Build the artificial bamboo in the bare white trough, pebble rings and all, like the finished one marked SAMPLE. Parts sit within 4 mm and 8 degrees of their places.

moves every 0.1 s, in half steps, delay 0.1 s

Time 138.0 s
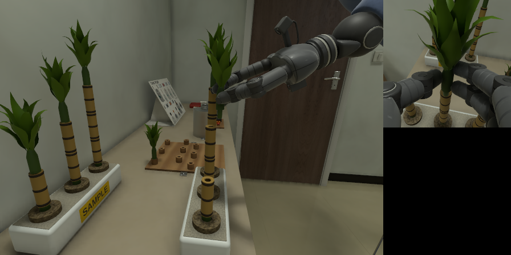C517 R516517350410543497497500600010t500483676i515515678m485516678e609417440

R488492498501498502500e492510518
Re494508511
hold
hold
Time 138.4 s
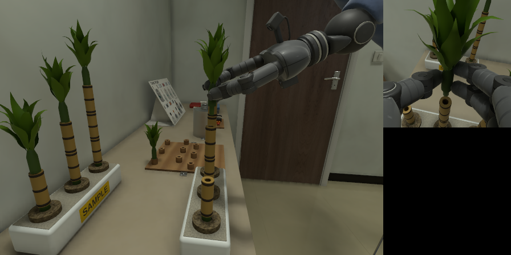C517 R514516350409542497496500600010t500483676i515515678m485516678e609418442

hold
hold
R504500499
hold
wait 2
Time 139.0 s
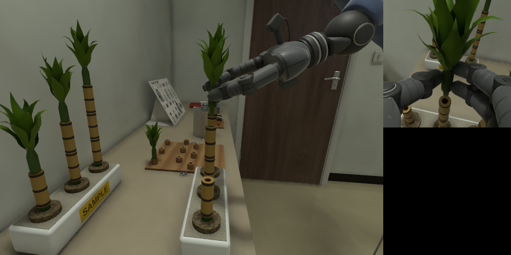C517 R514516350409542497496500600010t500483676i515515678m485516678e609418442

R501504497
R503510497499500503500
R503516497500500504500
R503518497
R501516497501500502500
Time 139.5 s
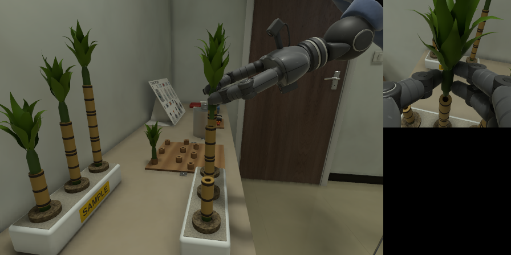C517 R515519350409540497496500600010t500483676i515515678m485516678e607420440

R502512499
R502512499
R502514499
R501518497
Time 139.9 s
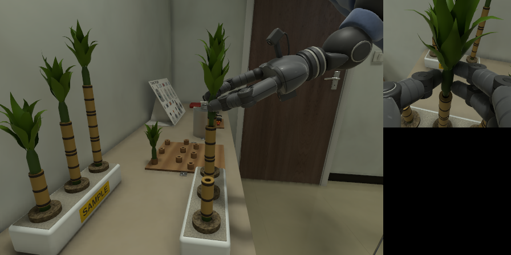C517 R515522350408540497496500600010t500483676i515515678m485516678e605422440

R501518497e491510493
R501518497
R503514497
R503508497
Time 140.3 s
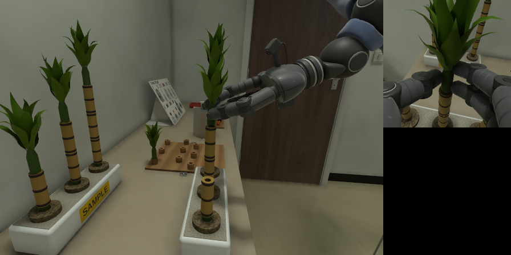C517 R514526350408540497496500600010t500483676i515515678m485516678e604423438

hold
hold
Rt500504499i500497499m500497499
Rt500500501i500499500m500499500
Rt500498500i500502500m500502500
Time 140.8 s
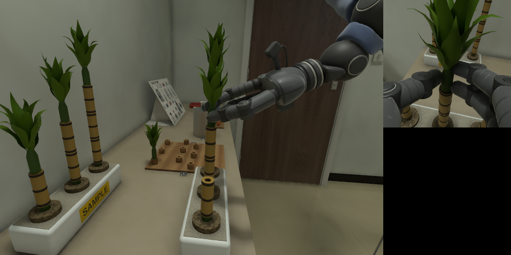C517 R514527350408540497496500600011t500482677i515515678m485516678e604423438

Rt500497500i500503500m500503500
Rt500496499i500504500m500504500
Rt500492500i500510500m500508500
Rt500492500i500510500m500508500
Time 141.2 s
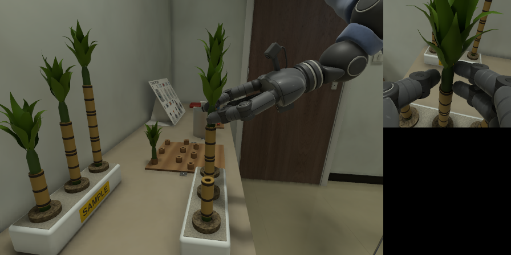C517 R514527350408540497496500600020t500477676i515520679m485521678e604423438

Rm500507500
Rt500497500
hold
hold
R503496497
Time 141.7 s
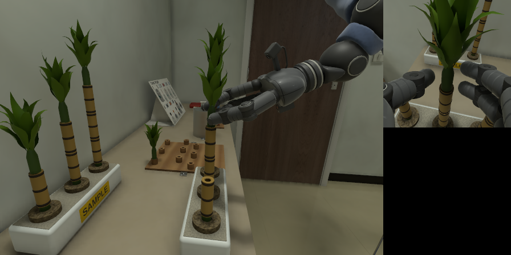C517 R514527350408540497496500600034t500471677i515527679m485527678e604423438

R512496497
R530496499
R548500507
R559502518
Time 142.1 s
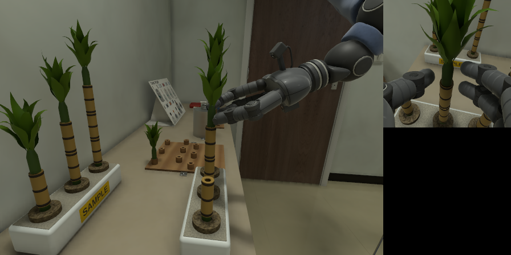C517 R520527350408540496496500600034t500471677i515527679m485528678e605422437

R561512538500502500500
R551522564e512492530
R539530586500504500500
R523530596
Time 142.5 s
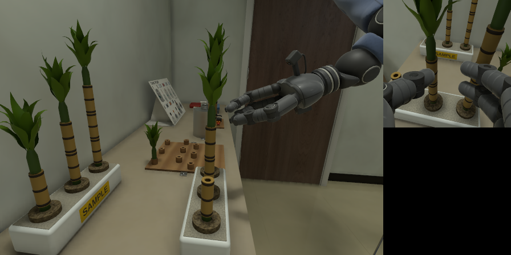C517 R529530360408540497497500600034t500471677i515527679m485528678e607419440

R507530598502504499500
R488526600502504499500e506534607
R468522592e509544615
R447520584500504500500e510554621
